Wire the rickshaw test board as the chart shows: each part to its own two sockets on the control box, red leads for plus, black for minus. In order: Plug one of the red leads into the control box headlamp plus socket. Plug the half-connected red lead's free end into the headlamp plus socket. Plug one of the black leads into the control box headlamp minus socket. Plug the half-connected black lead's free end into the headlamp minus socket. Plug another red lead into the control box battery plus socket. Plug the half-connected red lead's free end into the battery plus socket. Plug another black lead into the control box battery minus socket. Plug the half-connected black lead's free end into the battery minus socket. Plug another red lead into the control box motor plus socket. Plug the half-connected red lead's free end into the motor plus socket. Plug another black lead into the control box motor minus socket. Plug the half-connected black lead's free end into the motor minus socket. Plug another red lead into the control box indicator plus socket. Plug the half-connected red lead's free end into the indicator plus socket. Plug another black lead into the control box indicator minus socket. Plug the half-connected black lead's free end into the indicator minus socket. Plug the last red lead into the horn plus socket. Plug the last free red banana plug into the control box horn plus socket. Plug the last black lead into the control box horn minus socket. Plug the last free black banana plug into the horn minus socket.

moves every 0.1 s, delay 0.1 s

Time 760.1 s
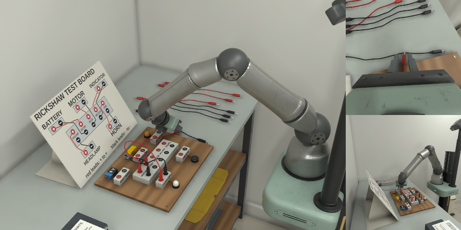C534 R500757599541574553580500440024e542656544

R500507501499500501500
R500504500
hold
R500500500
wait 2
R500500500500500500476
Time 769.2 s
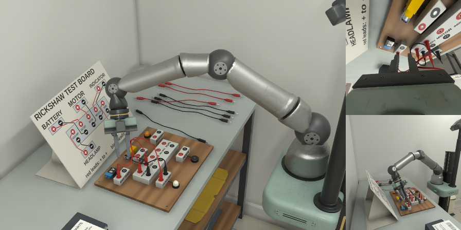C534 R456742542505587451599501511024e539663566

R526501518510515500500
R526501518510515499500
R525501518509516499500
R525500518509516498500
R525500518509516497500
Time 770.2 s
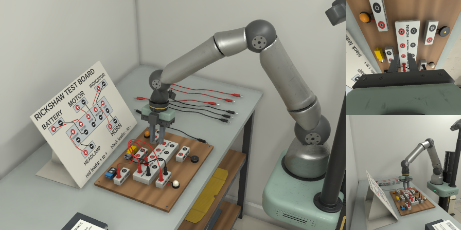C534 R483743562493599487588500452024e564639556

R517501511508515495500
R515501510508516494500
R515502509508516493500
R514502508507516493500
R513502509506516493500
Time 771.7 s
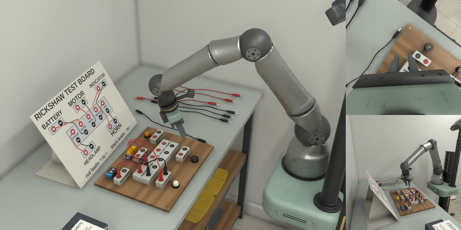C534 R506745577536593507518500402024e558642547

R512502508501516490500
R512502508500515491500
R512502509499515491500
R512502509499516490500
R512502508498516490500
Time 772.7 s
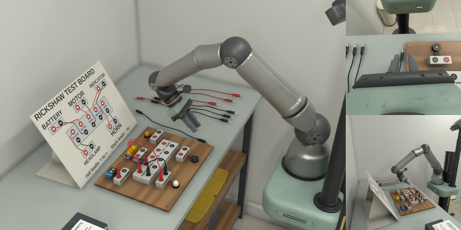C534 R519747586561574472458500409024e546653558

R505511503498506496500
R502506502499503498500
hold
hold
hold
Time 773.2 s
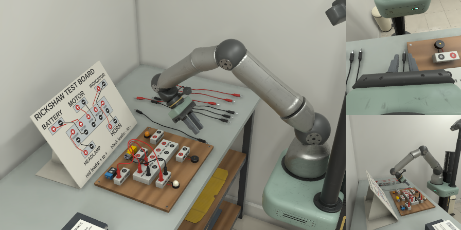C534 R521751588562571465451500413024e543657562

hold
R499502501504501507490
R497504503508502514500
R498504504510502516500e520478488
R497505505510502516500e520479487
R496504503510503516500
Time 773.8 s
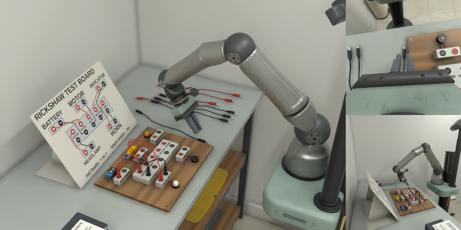C534 R520753589543587474448500414014e551648558

R496503503510503516500
R496505503510502515500
R496507503510502514500
R497513502506502509500
R499517500502501504500
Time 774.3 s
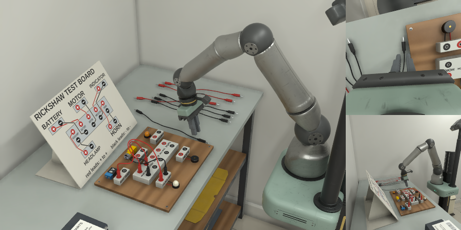C534 R518757590518598488444500417014e561641554

R500516501
R501511500
R500506500
hold
hold
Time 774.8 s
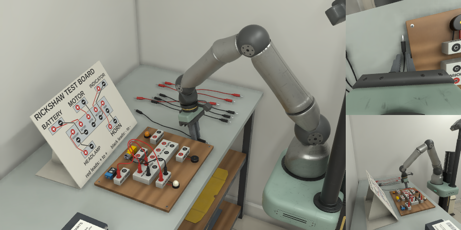C534 R518762591517598488444500417014e558642555

R499499500500500500486
hold
R500500500
hold
hold
hold
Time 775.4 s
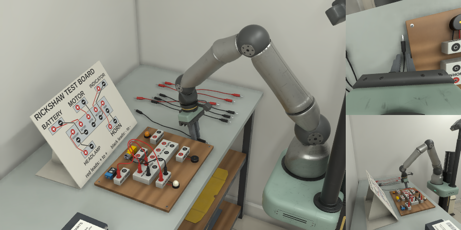C534 R518762591517598488444500417005e558642555

hold
hold
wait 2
R506495502
R510492504
R509498503
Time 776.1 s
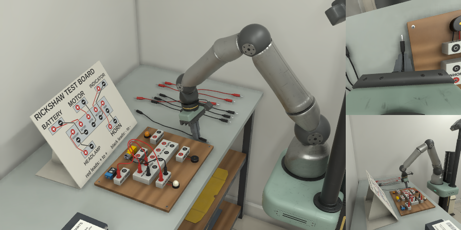C534 R520760592517598488444500417004e560641555

R505506501
R502506501
hold
hold
hold
R500500500500500500520
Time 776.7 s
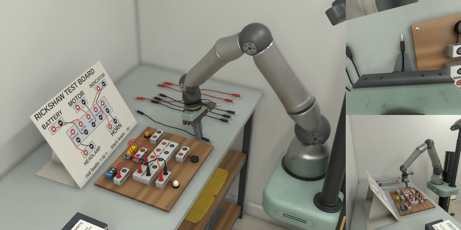C534 R521762592517598488444500417004e560641556

hold
hold
hold
R500492500499500498500
R499479500498500496500
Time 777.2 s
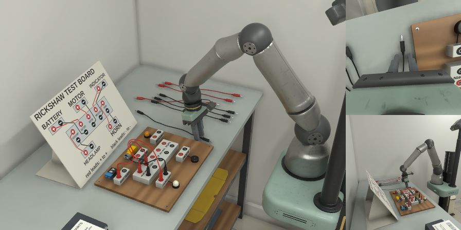C534 R521760592518598488444500417024e560641556

R499475500495500493500
R499481500492500489500
R499489501490500486500
R499493501490500485500
R499494502490500485500
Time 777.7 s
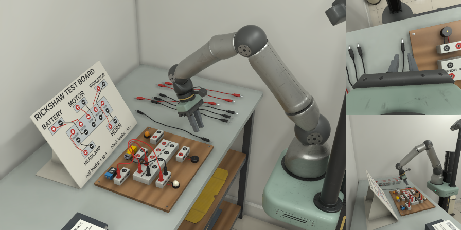C534 R521751592538589474444500417024e554646559

R499495501490500485500
R499495501490500485500
R498494501490500485500
R498494501490500486500
R498494500490500486500e480527511
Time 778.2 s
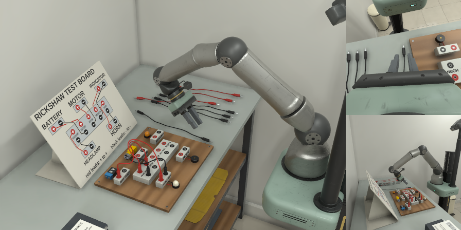C534 R520748593561569460445500417024e542659566

R499496501492500489500
R500499500496500494500
hold
hold
hold
hold
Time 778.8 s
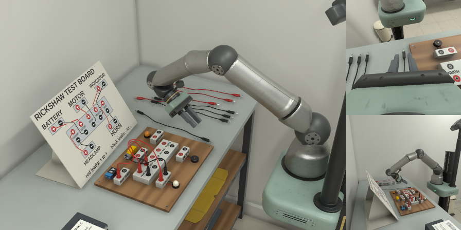C534 R520747593568558455444500417024e538665569

R513512491501499501500
R525523483501499502500
R522525484
R511524493
R504519498
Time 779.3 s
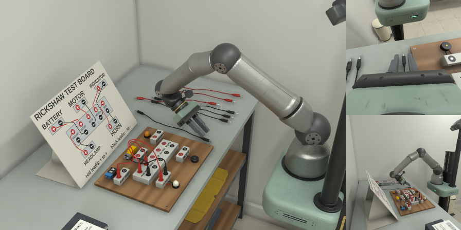C534 R528756588567560456445500416024e540662566

R501512499
R500505500
hold
hold
R500500500500500500476
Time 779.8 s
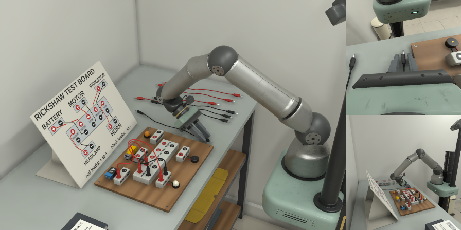C534 R528760587567560456445500416024e538665566

hold
hold
hold
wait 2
R500481497503498505500
R501461493506496509500
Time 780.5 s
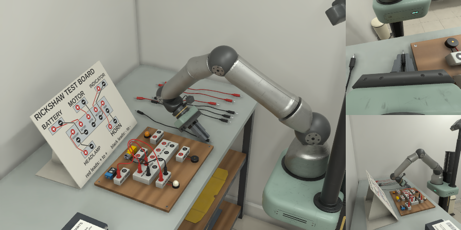C534 R528757587566562458446500416010e540661565

R503453488507494511500
R503454485507493511500
R503453482507493512500
R504453481506493512500
R504453482506492512500
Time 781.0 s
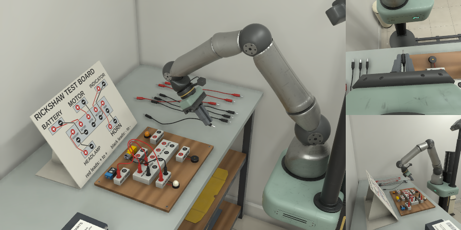C534 R530734579555579473456500410010e559642555

R504453481506492513500
R504454480505492514500
R503456481505492514500
R498464482504491514500
R491476484504490514500
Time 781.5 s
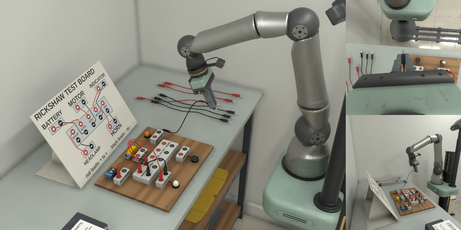C534 R531707568532594491472500404010e596626549

R482492487504490514500
R476506490503489514500
R472514492502489514500
R471517493501488515500
R470518494501488515500
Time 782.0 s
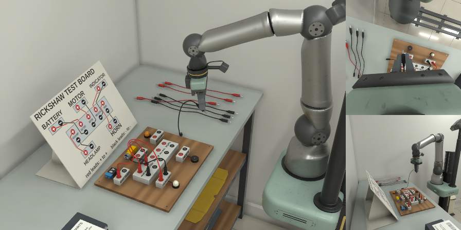C534 R519710562507600500493500400010e600625548

R470518494500489515500
R470518494500489515500
R471518494499488515500
R471518494498488515500
R472518495498489515500
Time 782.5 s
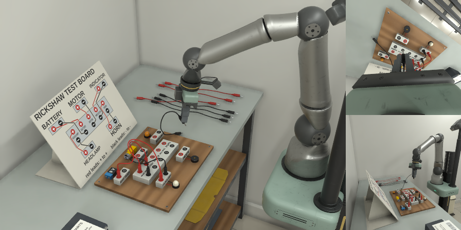C534 R502720559479598497516500401010e596626547

R472519494497488515500
R472520492496488514500
R474522487496489513500
R477524481496490512500
R482523477496492510500e480506500
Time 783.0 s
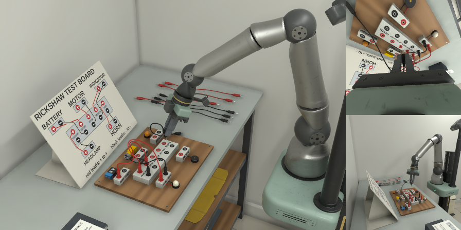C534 R488731552458589484536500407010e586628548

R485523476496493509500
R487521478497493508500
R489519482497494506500
R492516487498496504500
R495513492499498502500
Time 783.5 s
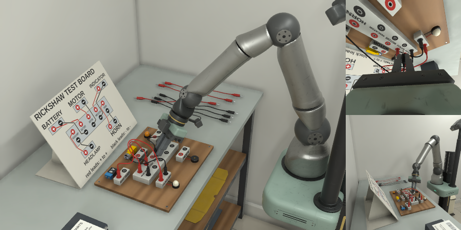C534 R481742541449582474547501411010e576632550

R497508496
hold
hold
hold
hold
R500504500499500501500
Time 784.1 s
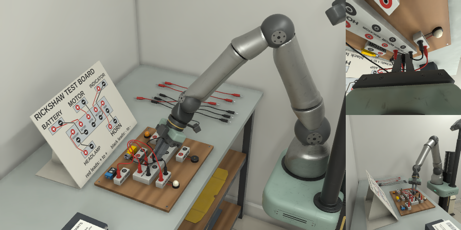C534 R480744540449582473547500412010e574633551

R500507500
R500508500500500501500
R501506499
R500505501
R500504501
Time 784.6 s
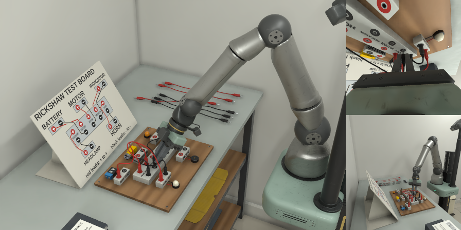C534 R480748540448581472547500412010e572634553

R500503500
hold
hold
R500506500
R500511500
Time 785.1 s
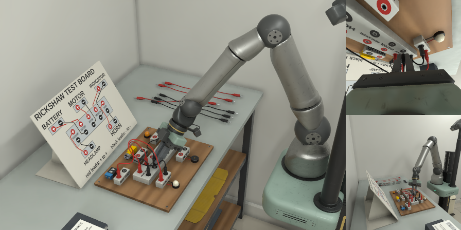C534 R481749540447580472547501412010e572634554

R500514500
R500513501
R500513501
hold
hold
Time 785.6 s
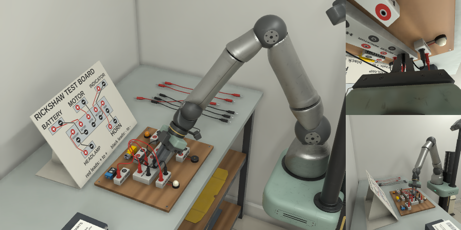C534 R481751540447580472547500412010e570635556

R500503500
R500499500
R500498500
hold
hold
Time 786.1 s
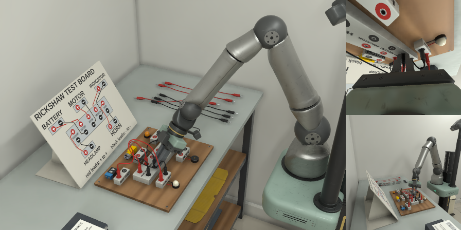C534 R481751540448581473547500412010e570635555

R500498501500500500514
hold
R500498500
hold
R502498501
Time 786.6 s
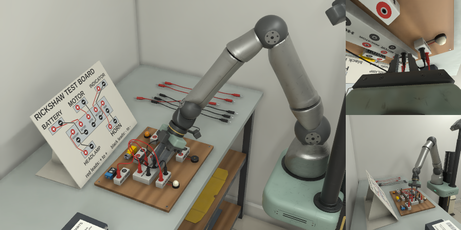C534 R480751540448581473547500412024e571635555

R510488506
R517478512501499498500
R518479517503497493500
R515487520506495488500
R510495522509494485500
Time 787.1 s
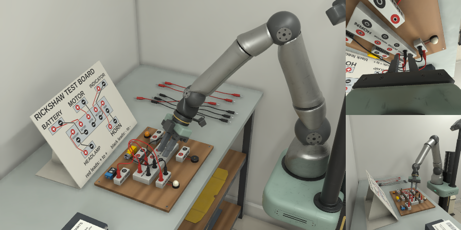C534 R488742547457587474551500414024e579631551

R507499522510494484500
R506501521510495485500
R506501520510495486500
R505501520510494486500
R504501520510494485500
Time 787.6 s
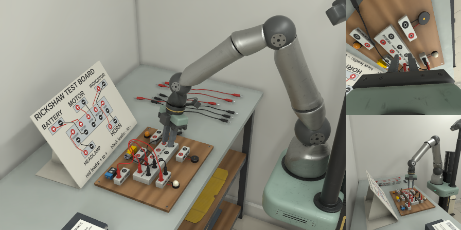C534 R491742559485598489560500420024e573634547

R505500520511494486500
R505500520511494487500
R505500520511494487500
R505501520512494487500
R505501519512494487500
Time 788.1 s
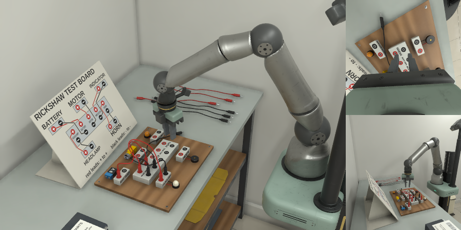C534 R494742570511599510569500428024e563639544

R504501519512495488500
R504502519513495488500e483513488
R505502519513494488500e483514487
R505502519513494488500
R505502519513494489500
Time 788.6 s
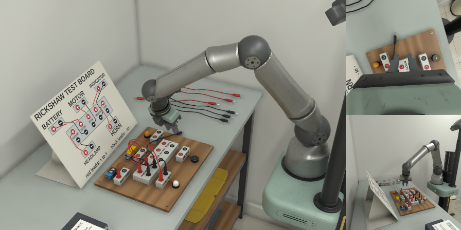C534 R496743581530589535576500435024e554646539

R505503519513494489500
R504502519514494489500
R504502518514494490500
R504504518513495491500
R504509514511496492500
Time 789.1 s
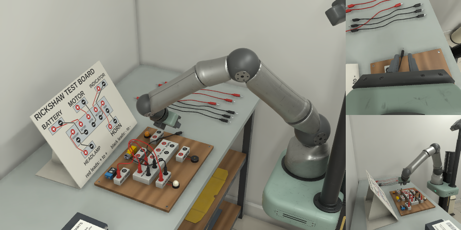C534 R498744590539572557582500443024e548652534

R502512510508497495500
R501508504504498498500
R500503501
hold
R500500500500500500500
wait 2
R502508506494500504500
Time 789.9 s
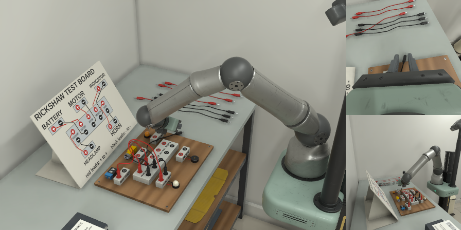C534 R499748594542563566584500446024e543657531

R503516510489500507500
R504519509491500506500
R502520504496500503500
R502517502
R501512501
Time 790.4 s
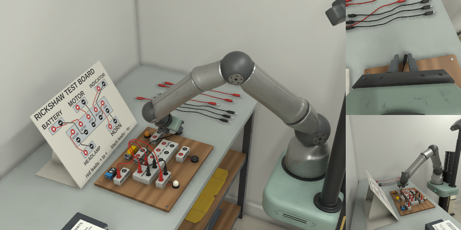C534 R501756597536573558584500446024e543656536

hold
R500501500
hold
hold
hold
R500500499497499502500
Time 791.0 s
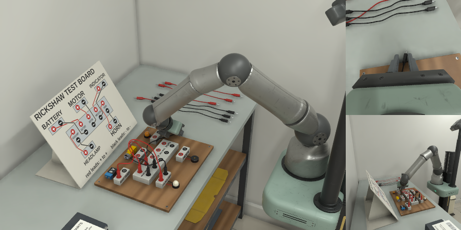C534 R501758597536573557584500446024e543657536

R501499498494498503500
hold
R500500499499499501500
hold
hold
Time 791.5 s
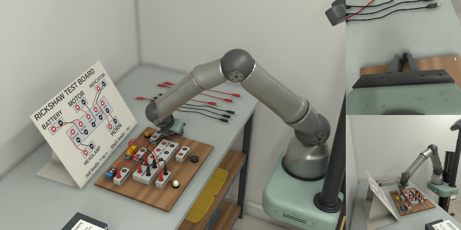C534 R501758597533577554586500448024e545654538

R500500500500500500476
hold
hold
hold
hold
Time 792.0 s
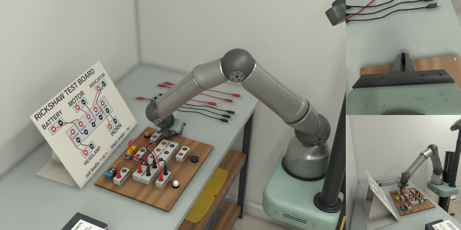C534 R501758597533577554586500448010e545654538

hold
R499483497498500501500
R496466492496499502500e519481500
R494457487495498503500
R490456482495497503500
R489455479495497503500
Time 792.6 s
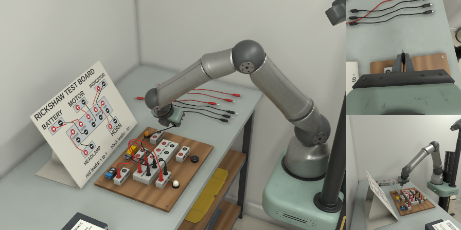C534 R498741591528582550587500451010e555645539

R488455476494497503500
R487456475494497503500
R486457475494497503500
R483462470493496503500
R480469466492496503500
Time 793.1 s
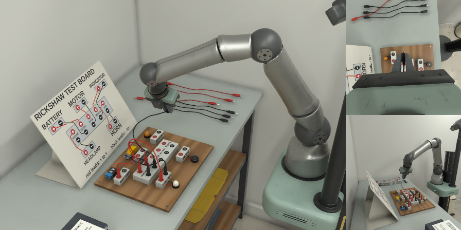C534 R492719579520588542590500456010e564639539

R478478461492496504500
R476485458492496504500
R476488456492496503500
R475490457491496503500
R475489457491496504500e488509491
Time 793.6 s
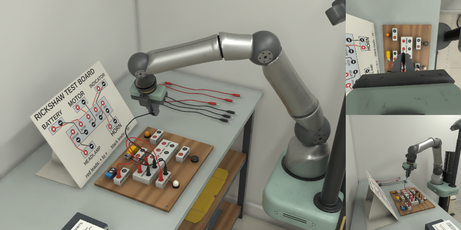C534 R478708553511595528593500464010e561641537

R475490457491496504500
R475493458490495504500
R475497464489494504500
R479506477486493504500
R483517491484493504500
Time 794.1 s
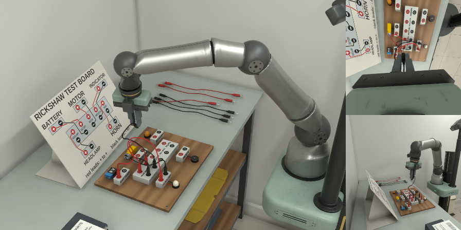C534 R465706533502600508597500474010e554646535

R485523502484493504500
R486525506484492504500
R487526508483492504500
R488527508483492503500
R488527507483492502500
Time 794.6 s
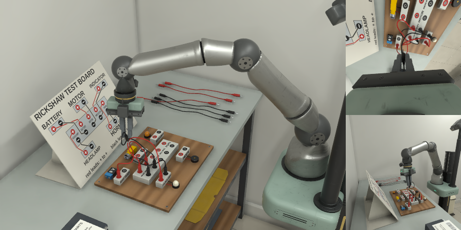C534 R458718535497598480599500487010e550649544

R489529506483493502500
R492532505484493501500
R495533502485493501500
R497532499487494501500e485520516
R499528498489495500500
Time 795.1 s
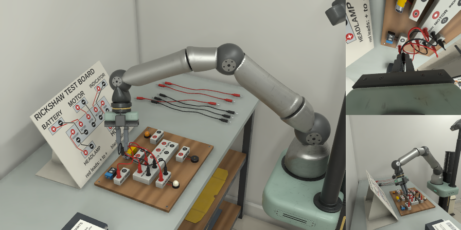C534 R453737537501586450600500502010e539661559

R500522497493497500500
R500516499496499500500
R501508498
hold
hold
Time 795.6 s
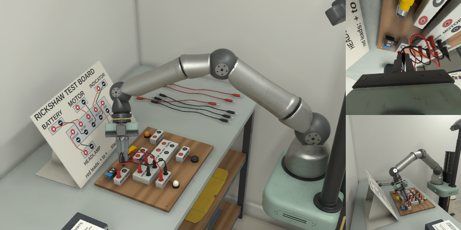C534 R453744536503582443600500505010e537665562

R500501500
hold
hold
hold
R500503500504499500500
R500506499506499500500
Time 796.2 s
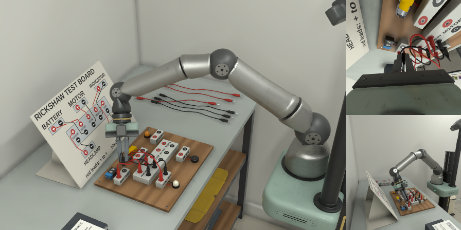C534 R453744537503583444600500505010e537665561

R500507498505500500500
R500506500
R500505501
R500505500
hold
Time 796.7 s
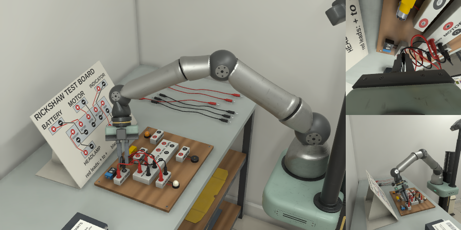C534 R453747536503586449600500506010e536665559

hold
R500508500
R500512500
R500514500
R500515500
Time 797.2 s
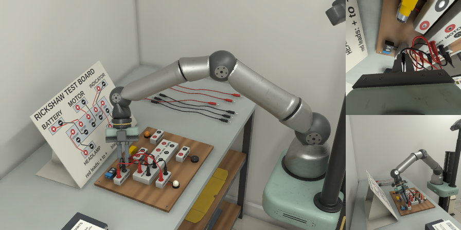C534 R453749536502586448600501506010e536666560

R500515500
hold
hold
R500504500
R500499500
R500498500
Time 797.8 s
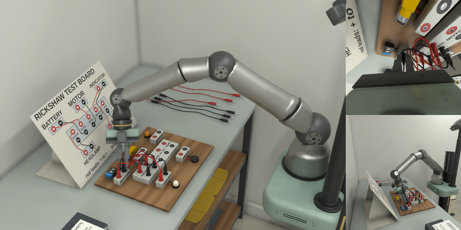C534 R453750536503585448600500506010e536666560

hold
hold
R500498500500500500514
hold
hold
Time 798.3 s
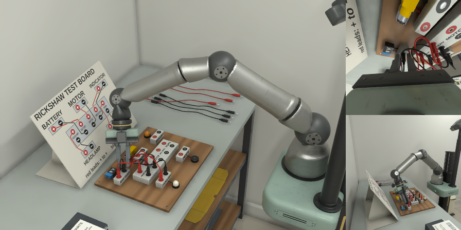C534 R453750536503586449600500506024e536666560

hold
R501495505
R500485513
R499476520502500500500
R499473522504500500500
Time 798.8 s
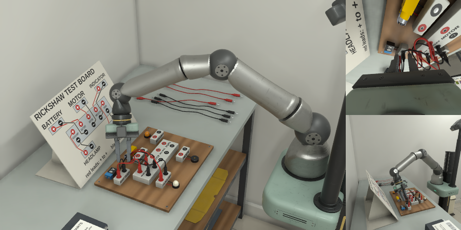C534 R453744541503587450600500506024e537664561

R499471522506500500500
R499469525509500501500
R499475519509500501500
R500488508505500500500
hold
